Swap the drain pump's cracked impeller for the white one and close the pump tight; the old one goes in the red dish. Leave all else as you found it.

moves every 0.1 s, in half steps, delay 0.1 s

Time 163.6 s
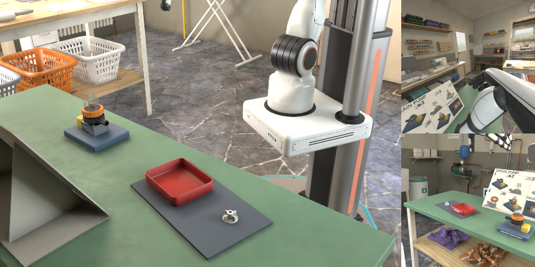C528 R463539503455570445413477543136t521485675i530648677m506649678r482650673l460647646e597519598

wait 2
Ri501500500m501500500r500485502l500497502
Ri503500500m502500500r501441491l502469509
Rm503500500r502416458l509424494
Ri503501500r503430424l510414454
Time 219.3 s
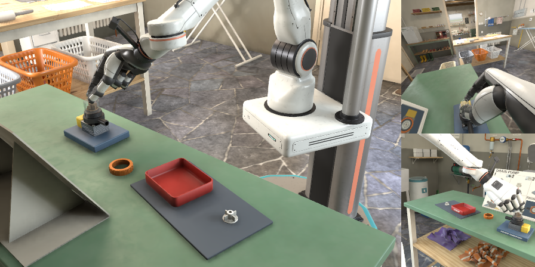C528 R425607517438575479468500595006t522547677i522585679m510564589r486560580l469560572e552516559

R523452488
R545466476500498500500
R566488461500496500500
R580514453500494500500
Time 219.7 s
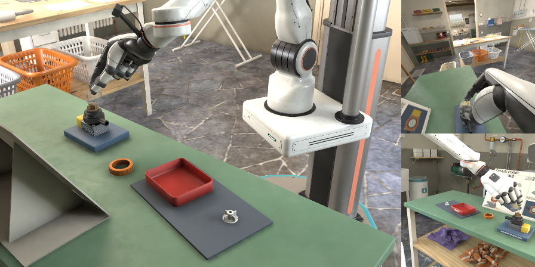C528 R432599513438575478467500594006t522547677i522585679m510564589r486560580l469560572e558515562

R573542456498492500500
R561564464498492500500
R552580469500494500500
R545582474500494498500
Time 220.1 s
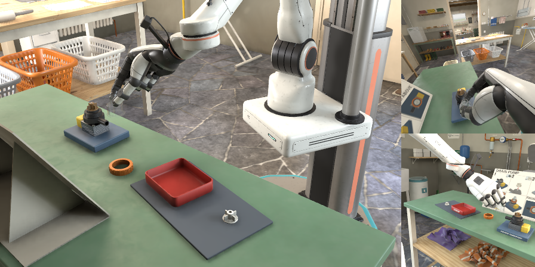C528 R447609503438575475462500593006t522547677i522585679m510564589r486560580l469560572e560515559

R536576480
R524562488498496498500
R513550496
R506536501
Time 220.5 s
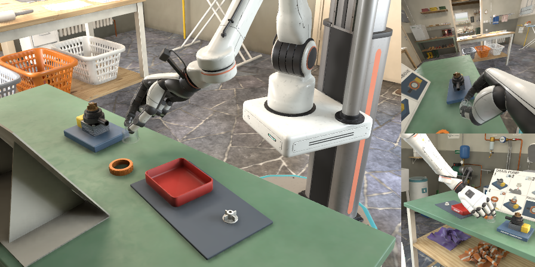C528 R453623499439575474460500592006t522547677i522585679m510564589r486560580l469560572e557516555

R502518502
hold
hold
hold
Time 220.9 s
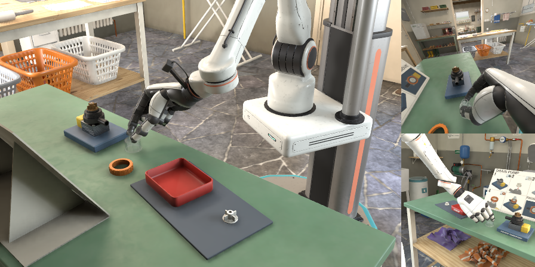C528 R454628499440575473459500591006t522547677i522585679m510564589r486560580l469560572e556517552

Rr499501499
Rt501512496i502487495m500500503r500500502l501499502
Rt500498499i500502498m499499506r500497509l501498505
Rt499489500i499512499m499498513r500498507l502495509
Rt499487500i499514500m499499508r500498510l501497509
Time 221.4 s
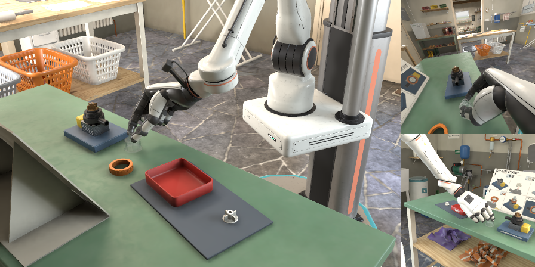C528 R454628499440575473459500591010t522544676i522588677m509562596r486558587l470557577e556517552

Ri499512501r500499507
Rt500496500i500504500m500500503r500498504l500501504
Rm500500503r500500502l500500502
Ri500499500m500500503
Rm500500503
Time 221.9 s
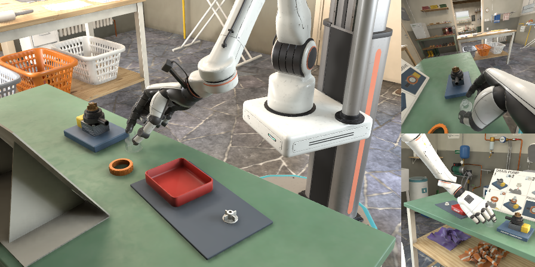C528 R454628499440575473459500591025t521534676i522600678m509562603r486557594l469555585e556517552

R500492502
R502472502
R499450504
R485436514
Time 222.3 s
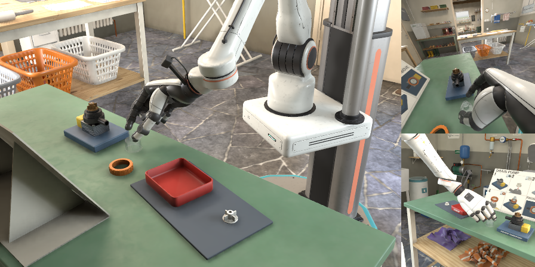C528 R454623499440575473459500591025t521534676i522599678m509562605r486557594l469555585e558516555

R467434527500504498500
R450442540501506496500
R438458550503508496500
R431466555503508496500
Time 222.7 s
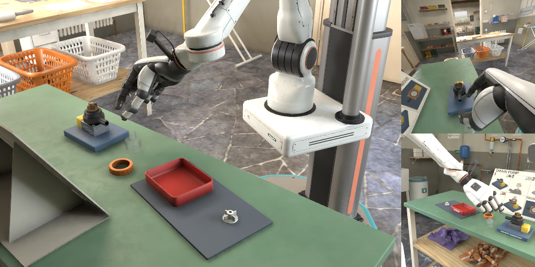C528 R446612506441577475462501592025t521534676i522599678m509562605r486557594l469555585e559515560

R432468553502508498500
R437478546502508498500
R443492536502506498500
R460512519
